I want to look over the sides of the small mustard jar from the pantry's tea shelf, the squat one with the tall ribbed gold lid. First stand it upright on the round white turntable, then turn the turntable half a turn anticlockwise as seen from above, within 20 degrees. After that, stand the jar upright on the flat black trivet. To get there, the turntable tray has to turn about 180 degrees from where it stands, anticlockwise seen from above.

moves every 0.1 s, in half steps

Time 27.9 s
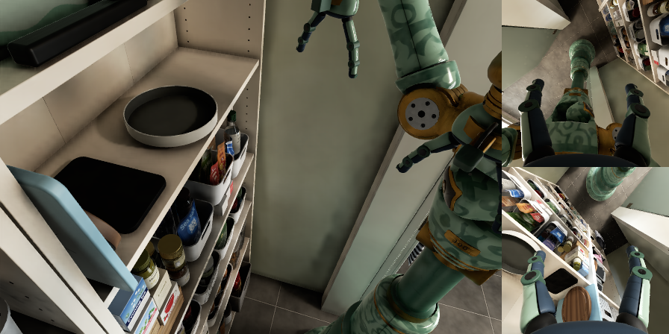C544 R528548355500600500563500422083t500451596i500549597e560525405 L552558300501600500437500578083t500550596i500451597e606527271

R504498501t500501500i500499500 L504498499
R503506503501498502500t500509500i500490500
R501516510499492504500t500510502i500490503
R494534523499484511500t500523503i500466501 L506500500
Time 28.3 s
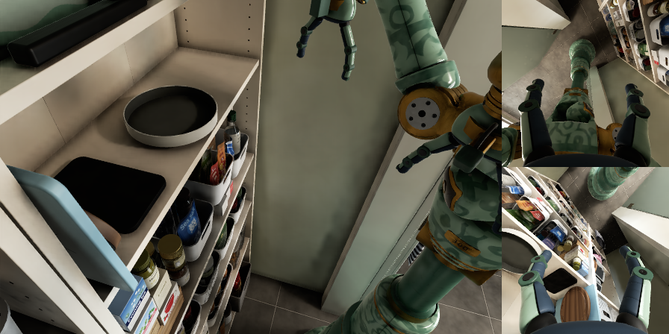C544 R527551356498600499566501425071t500459598i500541598e559527407 L551558300501600500437500578083t500550596i500451597e606527271

R490556535501476516500t500502499i500498499
R484576543504470520500
R479588546505464524500t500493497i500512497 L504498501
R477592541509460522500t500508501i500485498e486582550
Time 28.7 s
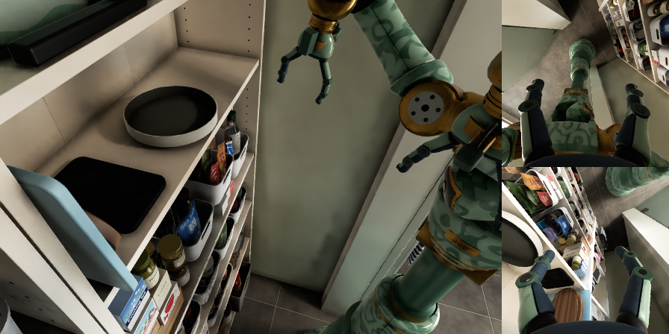C544 R522568366482598500581515443065t500461597i500537597e556542419 L552558301501600500437500578083t500550596i500451597e606527271

R476596532513458521500t500527498i500460490e491574538
R474598518516454518500t500499499i500504499
R471598502521450514500
R468596491526448511500t500483499i500526502
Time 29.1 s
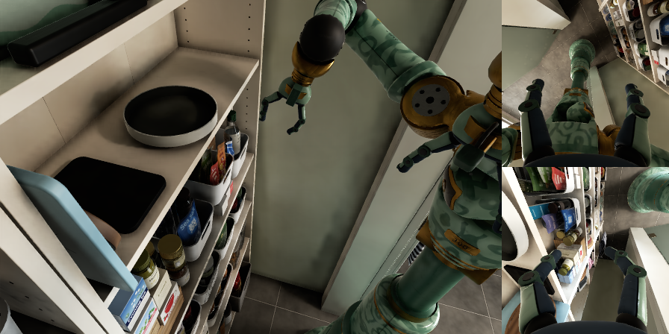C544 R514590368469595504593531478054t500465597i500531598e553555425 L552558300501600500437500578083t500550596i500451597e607527271

R464594480530446508500
R461590468531446505500
R459584462531446505500
R459582460531448507500e440662447
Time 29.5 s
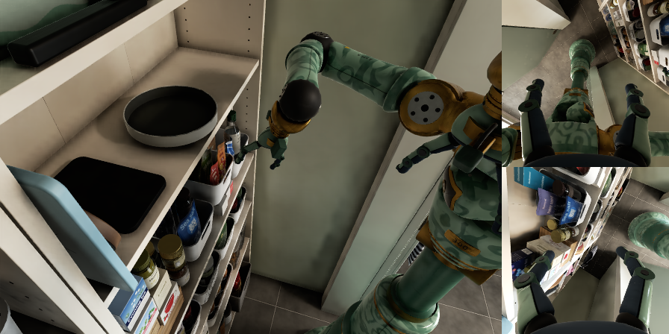C544 R505610361463592512591534525066t500461596i500538597e539574418 L551558300501600500437500578083t500550596i500451597e606527271

R461582460533450507500
R461578455536450510500
R459580456537450512500
R455580457538452514500
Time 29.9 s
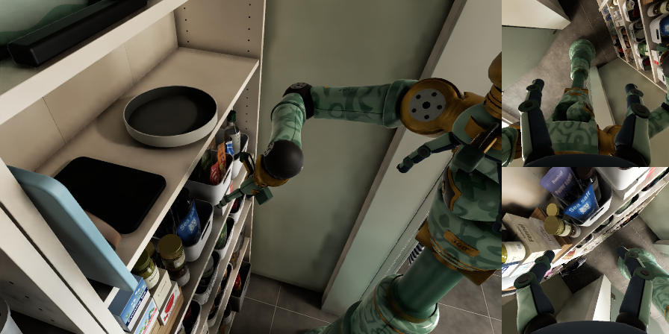C544 R495628352451585520571527565066t500461596i500538597e532598406 L552558300501600500437500578083t500550596i500451597e607527271

R452580460538452514500
R452578465538454514500
R455574470536456514500
R463564474531462513500e495522462
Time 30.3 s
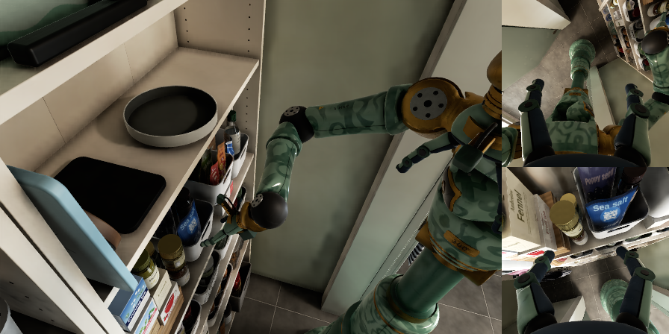C544 R484645344436573522543511590066t500461596i500538597e531607396 L551558300501600500437500578083t500550596i500451597e607527271

R470552478526470511500e485498465
R480536483519480509500e480484470
R487522491512488505500e483484480
R495510497507492502500e490490488
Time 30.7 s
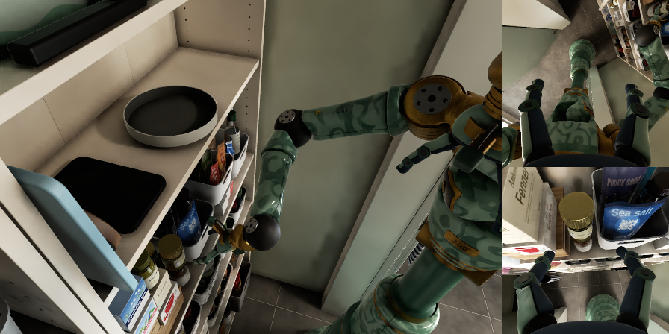C544 R478653341429567522530500596066t500461596i500538597e528605390 L552558300501600500437500578083t500550596i500451597e607527271

hold
R504498501
hold
hold
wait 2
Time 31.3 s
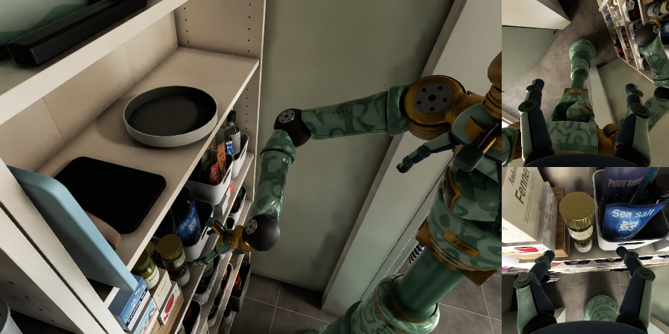C544 R478653341428566522529500596066t500461596i500538597e528605390 L552558300501600500437500578083t500550596i500451597e607527271

R508496500
hold
hold
hold
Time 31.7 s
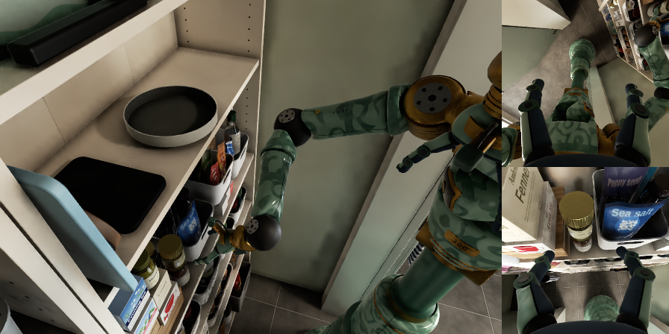C544 R479653341429566522529500596066t500461596i500538597e528605390 L552558300501600500437500578083t500550596i500451597e607527271

R494502500
R481508500
R466518500
R454526499
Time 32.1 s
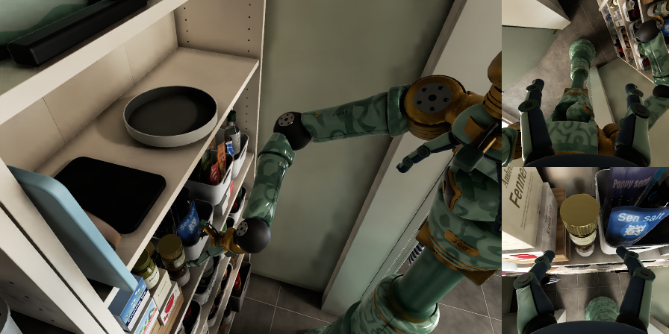C544 R473656342429566522529500596066t500461596i500538597e527606388 L552558300501600500437500578083t500550596i500451597e607527271

R453528504
R459526508
R464524511
R468522512
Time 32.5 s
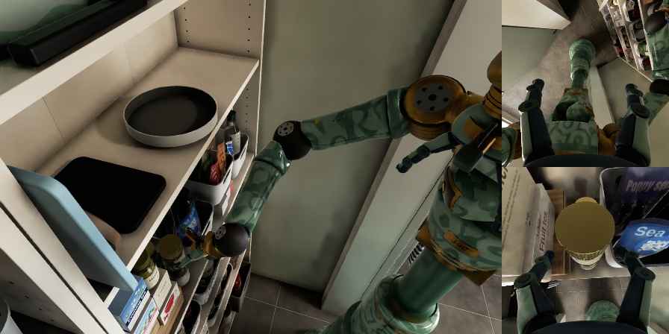C544 R463662343429567522529500596066t500461596i500538597e527608383 L552558300501600500437500578083t500550596i500451597e607527271

R478514509e495498476
R489508504e492492481
R496502501
hold
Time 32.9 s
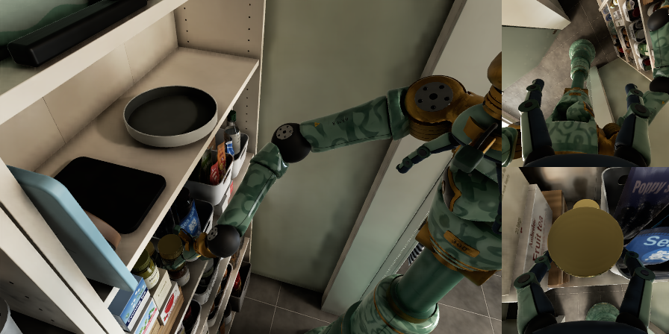C544 R460664344429566522529500596066t500461596i500538597e526607380 L552558300501600500437500578083t500550596i500451597e607527271

hold
hold
Rt500515500i500489500
hold
Ri500489500
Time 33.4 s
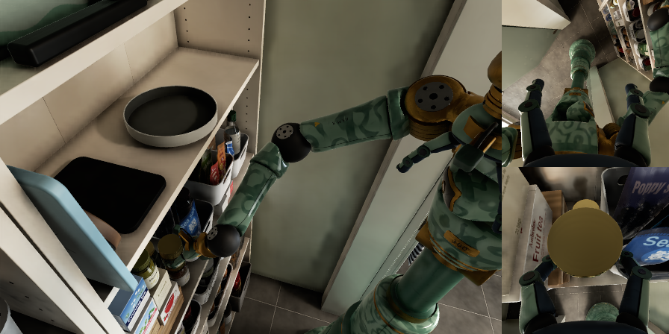C544 R460664344429566522529500596046t500473596i500530597e526607380 L552558300501600500437500578083t500550596i500451597e607527271

Rt500504500i500489500
Rt500498500i500488498
Rt500517496i500465487
Rt500533486i500453470
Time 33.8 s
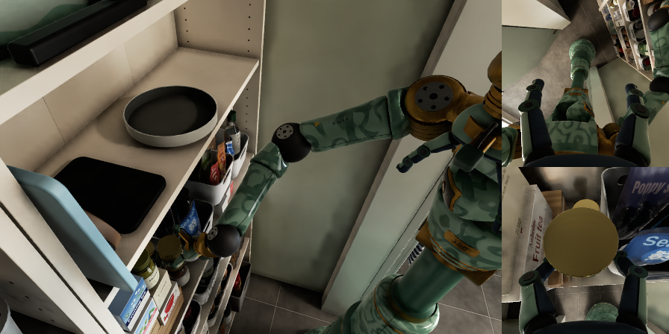C544 R460664344429566522529500596042t500471597i500523596e526607380 L552558300501600500437500578083t500550596i500451597e607527271

Rt500540480i500455466
R504492501t500541477i500454462
R504480501t500542475i500454461
R519466494t500540479i500455466
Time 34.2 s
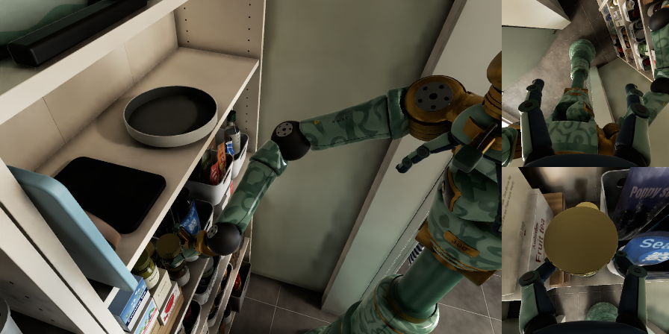C544 R460662344429567522529500596040t500472596i500523596e526606381 L551558300501600500437500578083t500550596i500451597e607527271

R546454486t500534486i500460477
R569448481t500527492i500468487
R583448479t500529490i500465484
R583438483t500532487i500459477
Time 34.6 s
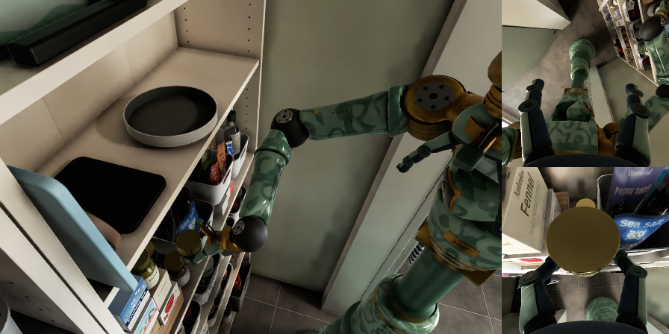C544 R475651340428566522529500596040t500473596i500525597e526603387 L552558300501600500437500578083t500550596i500451597e607527271

R569422493t500535484i500456470
R550408506500498500500t500538480i500453464
R534400515t500540477i500452459
R525398522500498500500
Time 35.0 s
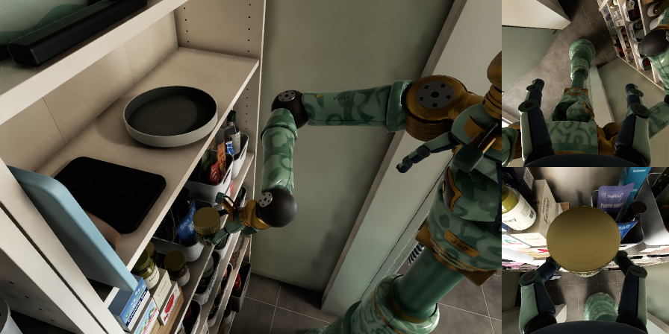C544 R484634341428566521528500596040t500474596i500525597e526596394 L552558300501600500437500578083t500550596i500451597e607527271

R521396527500498500500t500539477
R518396530500498500500
R518398532500498500500
R519400534500498500500
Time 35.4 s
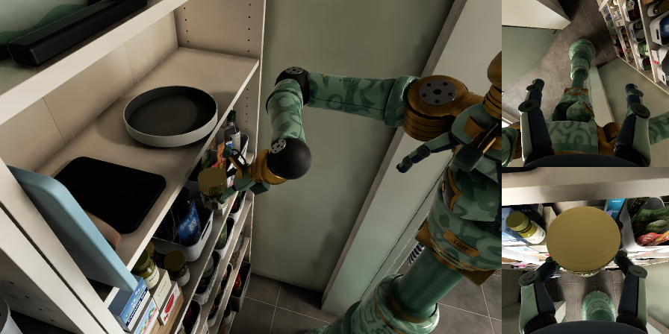C544 R488609349428567520526500597040t500474596i500524597e527586402 L552558300501600500437500578083t500550596i500451597e607527271

R517400536500498500500
R517400536500498500500
R516402539500498500500
R504410549
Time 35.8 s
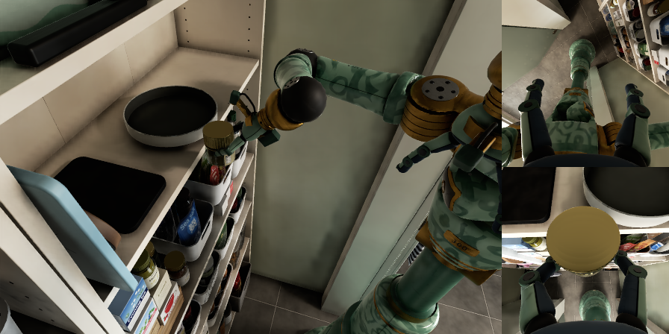C544 R490588358428567518525500597040t500474596i500524597e530579408 L552558300501600500437500578083t500550596i500451597e607527271

R488424564
R473446575501502502500
R457472584501506502500
R447492585500506500500
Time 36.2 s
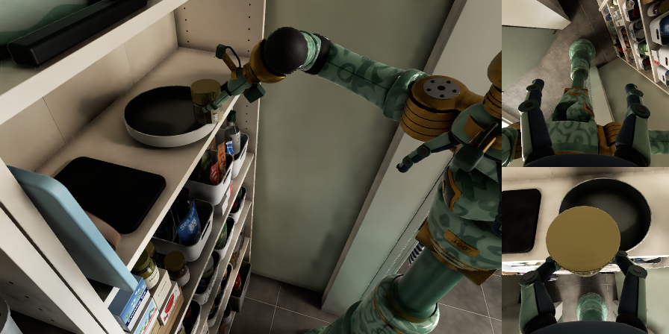C544 R482579375428567520527500596040t500474596i500524597e538574417 L552558301501600500437500578083t500550596i500451597e607527271

R442502585500506500500
R443504580500506500500
R448504575501506502500
R457506565501506502500
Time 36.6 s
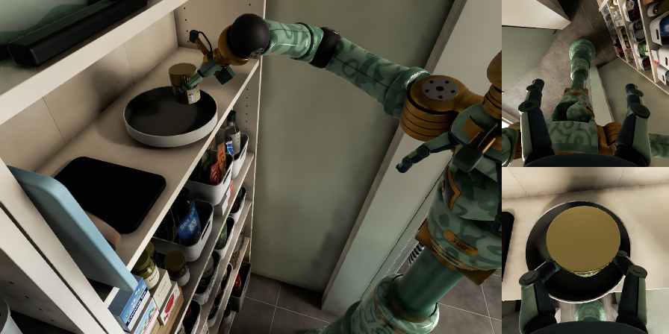C544 R469580392429567523531500595040t500474596i500524597e544572422 L551558300501600500437500578083t500550596i500451597e607527271

R469514549
R484520530500502500500
R497518511500502500500
R504512501
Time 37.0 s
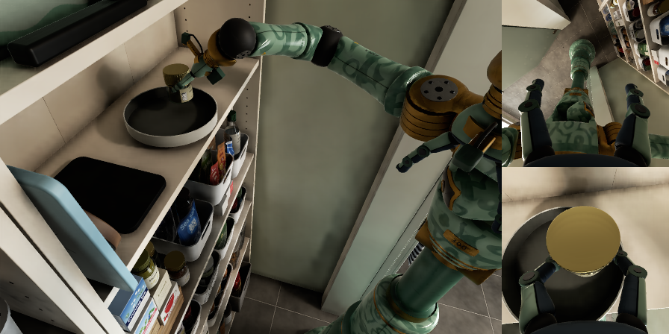C544 R465585398430567525533500594040t500474596i500524597e545572423 L552558300501600500437500578083t500550596i500451597e607527271

hold
hold
hold
R502504499
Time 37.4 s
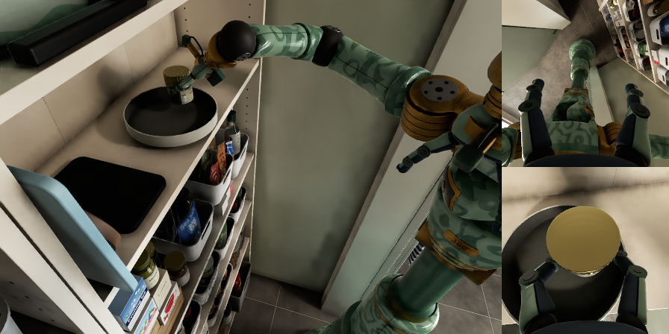C544 R465585398430567525533500594040t500474596i500524597e545572423 L552558300501600500437500578083t500550596i500451597e607527271

R499510498
R496516495
R496518495
R497516497
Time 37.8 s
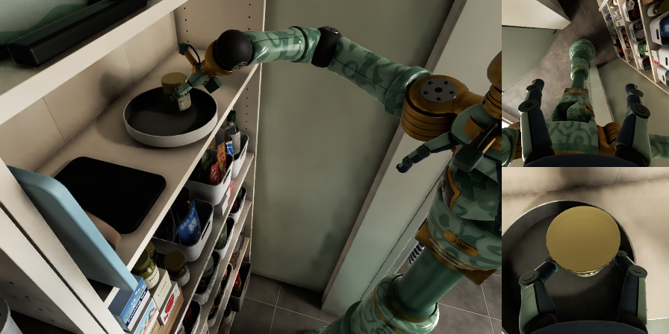C544 R463589397430567525533500594040t500474596i500524597e544572423 L551558300501600500437500578083t500550596i500451597e607527271

R499512496
hold
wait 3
R504498501t500532486i500457473
Rt500512498i500481496
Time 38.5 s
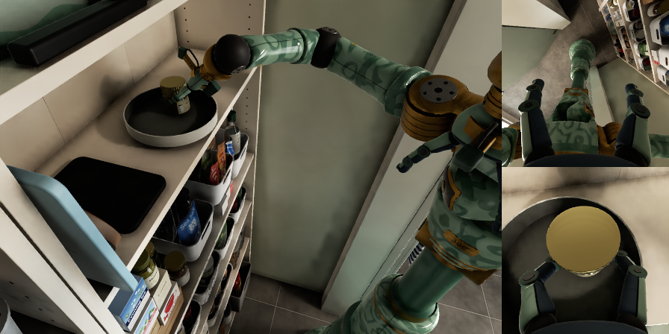C544 R463591397430567525533500594040t500474596i500525597e544573423 L552558300501600500437500578083t500550596i500451597e607527271

Rt500499500i500501500
Rt500497500i500503500
Rt500495500i500504500
Rt500485500i500515499
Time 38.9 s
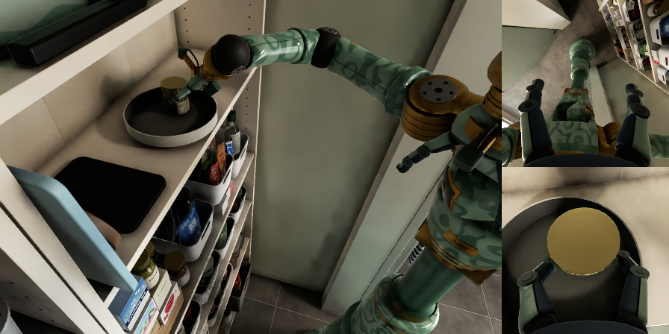C544 R463591397430567525533500594047t500470596i500528597e544573423 L552558300501600500437500578083t500550596i500451597e607527271

Rt500487500i500514499
Rt500492500i500510499
hold
hold
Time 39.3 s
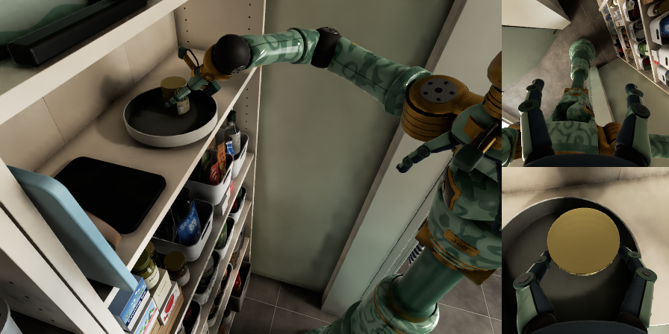C544 R463591397430567525533500594071t500459596i500541596e544573423 L552558300501600500437500578083t500550596i500451597e607527271

hold
hold
hold
hold
R511496496t500513500i500487500
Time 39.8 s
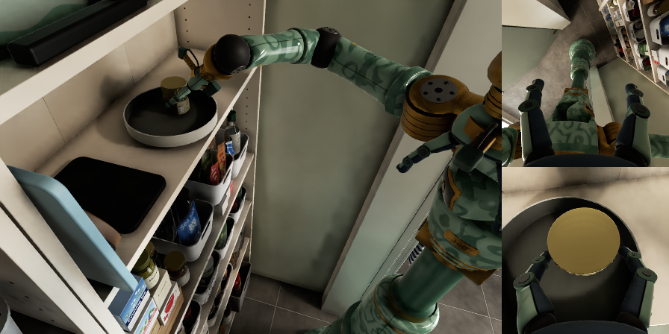C544 R463591397430567525533500594070t500459596i500540596e544573423 L552558300501600500437500578083t500550596i500451597e607527271

R521492494
R534488489499500498500t500511500i500487500
R545484484499500496500t500505500i500488500
R551482474496500495500t500503500i500488500
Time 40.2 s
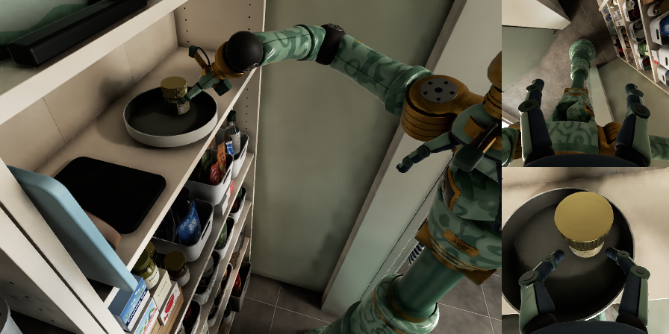C544 R470588394431568524533500594042t500472596i500525597e546571424 L552558300501600500437500578083t500550596i500451597e607527271

R545482463494500494500t500503500i500488500
R521484454489500493500t500505500i500488500
R496490447486500490500t500509500i500490500
R482492443486498488500t500512500i500495500
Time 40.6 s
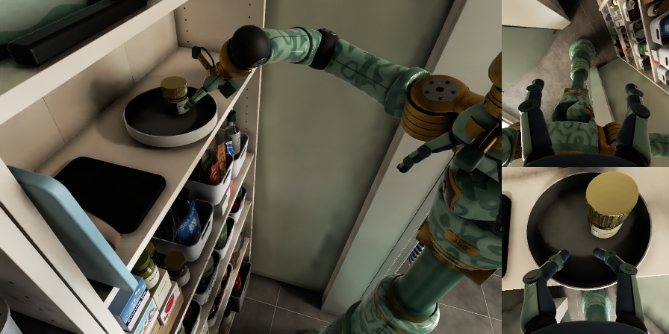C544 R472586383436575518533505594022t500479596i500512597e542573421 L552558300501600500437500578083t500550596i500451597e606527271

R479494444486498490500t500512500i500496500
R475500453485500492500t500504499i500493498
R471504467486500494500t500514493i500475486e469508466
R467510487487500498500t500504499i500494498e480502477
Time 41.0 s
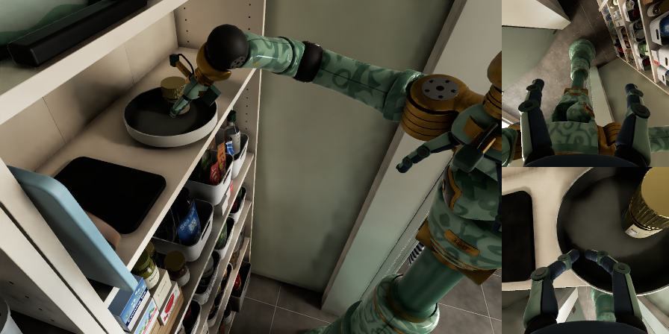C544 R465587374441580509533514593000t500491593i500499592e533576412 L552558300501600500437500578083t500550596i500451597e607527271

R465518502490500501500t500517492i500481487
R466522511492500502500t500499503i500511505
R468520512492500502500t500498502i500505503
R478520509i500510504
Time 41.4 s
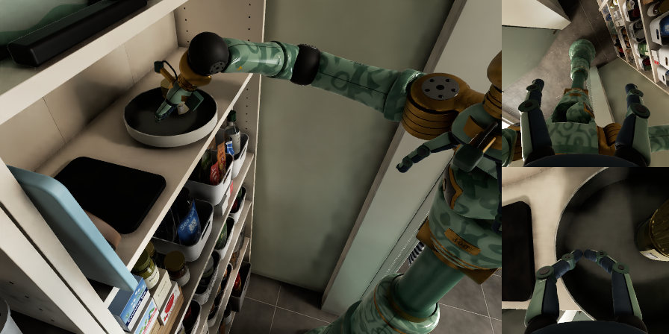C544 R457592376440580504533520592002t500491596i500504595e532577410 L552558301501600500437500578083t500550596i500451597e607526270

R489520505499500502500i500506502
R499518502499500502500
R502514501i500502501
R504512501
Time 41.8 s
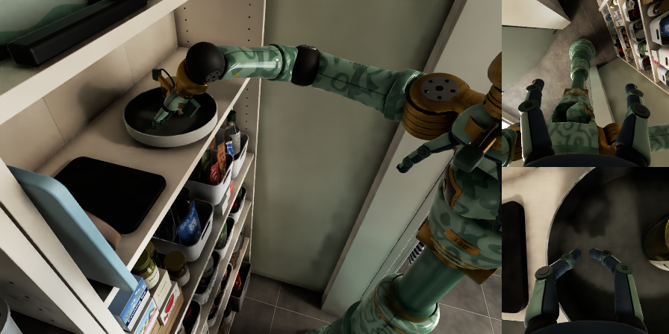C544 R456596377439579504532521592008t500490596i500509596e532578411 L552558300501600500437500578083t500550596i500451597e607526270

R504514501
R504512499
R504508499
hold
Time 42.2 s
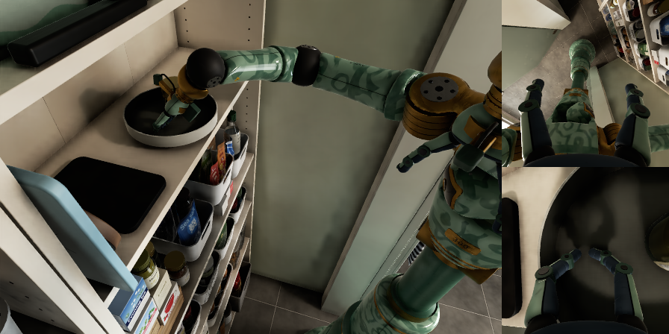C544 R456598377439579504533521592007t500490596i500508596e533578411 L552558300501600500437500578083t500550596i500451597e607526270

hold
hold
R507502496i500502501
R513502496
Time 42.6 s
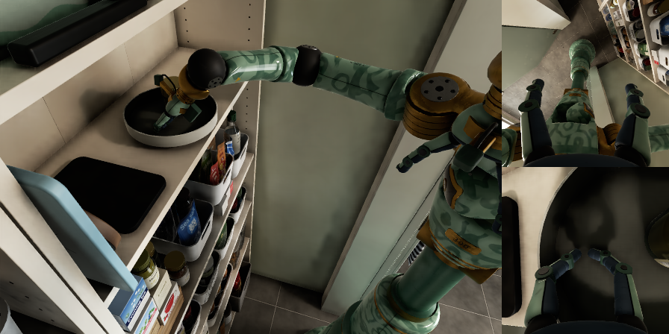C544 R456598377439579504532521592006t500490596i500508596e533578411 L552558300501600500437500578083t500550596i500451597e606527270

R522502495i500503502
R528502496
R534502500i500504503
R535502504i500505503
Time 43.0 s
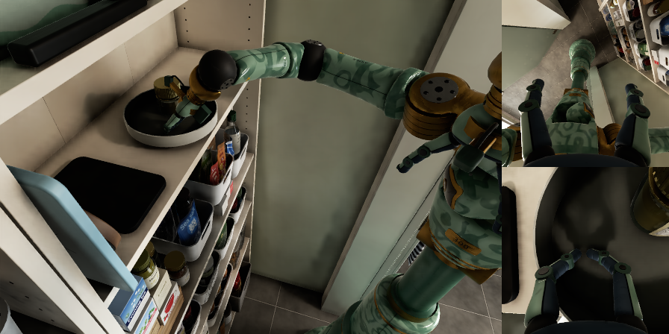C544 R462598377439579504532521592004t500490596i500506596e535577414 L552558300501600500437500578083t500550596i500451597e606527270

R535502510499502498500i500506503
R534502515i500508503e521494521
R531500520i500509503e521494521
R526500523i500511503e521490521
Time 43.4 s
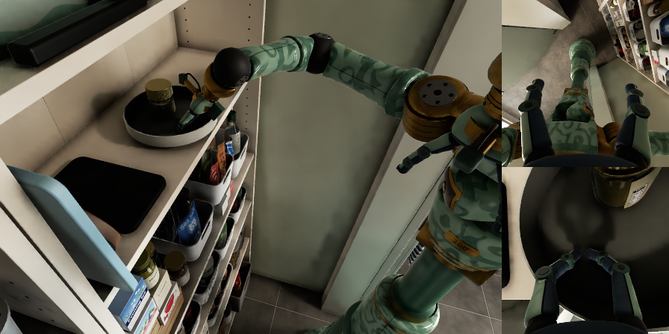C544 R468599380439579504533521592004t500490596i500505595e540575419 L552558300501600500437500578083t500550596i500451597e606527271

R521500527500502500500i500511504e520488519
R516500531i500512504e520492517
R512502532
R506502534i500512503
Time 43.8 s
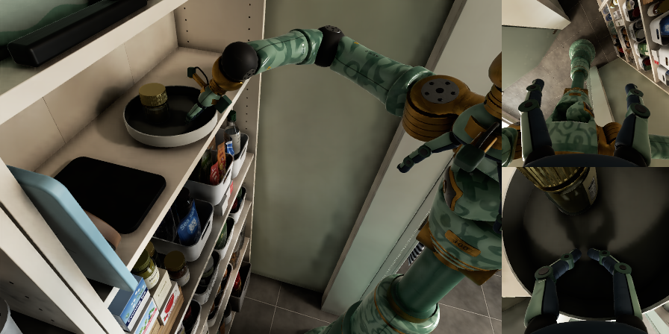C544 R470598386439579504534521592006t500490596i500507596e545572423 L552558300501600500437500578083t500550596i500451597e606527271

R500502534500502500500
R493504531i500512503
R488504529
R485504527
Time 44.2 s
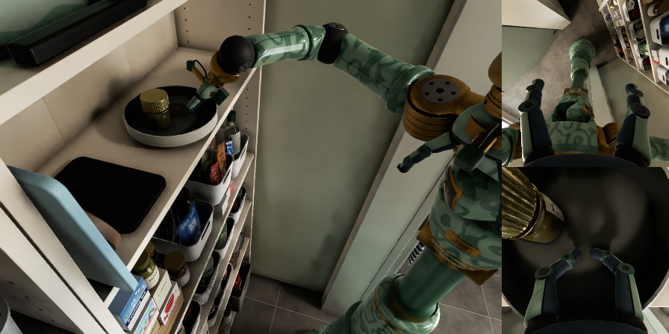C544 R468598393439579505535521591009t500490596i500510596e547571425 L552558300501600500437500578083t500550596i500451597e606527271

R482504522i500509504
R482504516500502500500
R486504510
R494502506
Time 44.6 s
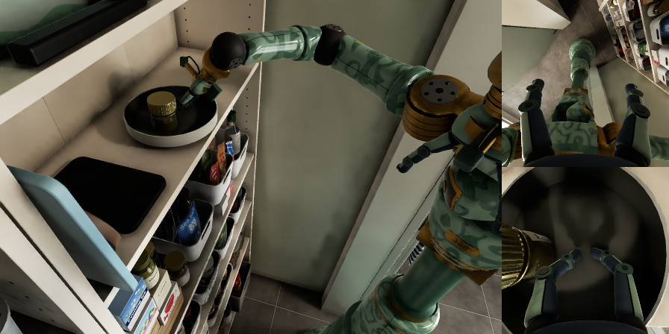C544 R464598397439579506536521591008t500490596i500510597e546572424 L552558300501600500437500578083t500550596i500451597e606527271

R499492502
R502478499
R511456496504500499500i500507502
R523442493508500500500i500496498
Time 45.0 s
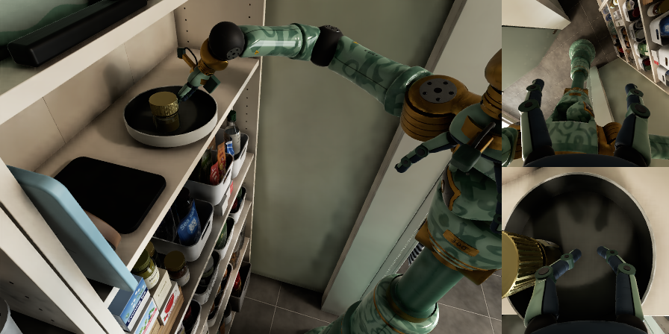C544 R464592396440579507536519591017t500490596i500518600e545572423 L551558301501600500437500578083t500550596i500451597e606527271

R536446487511500503500i500492497
R541458483513502502500i500492497
R534474488513502500500
R523486493509500501500
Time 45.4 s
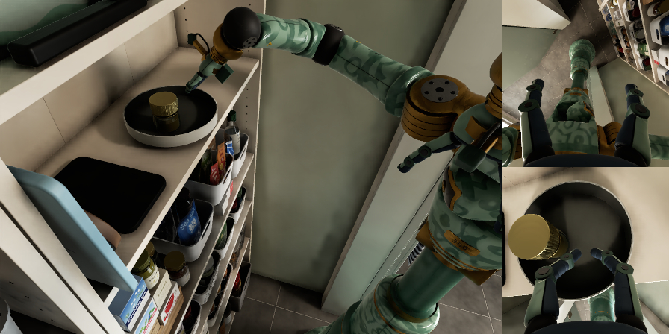C544 R471585394439578514536512592009t500490596i500511597e545571424 L552558300501600500437500578083t500550596i500451597e607527271

R511492496
hold
hold
hold
R513498488502500501500t500487501i500512500
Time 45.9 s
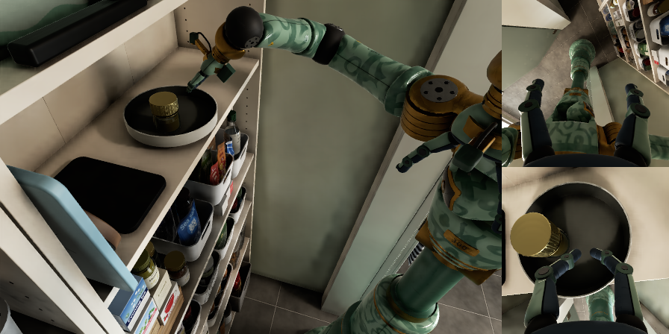C544 R472584394438577515536510593008t500490596i500510597e546571424 L552558300501600500437500578083t500550596i500451597e607527271

R519500473507500504500t500476501i500524500
R521502452513500509500t500471500i500529500
R517504434516502510500
R497506434516502510500
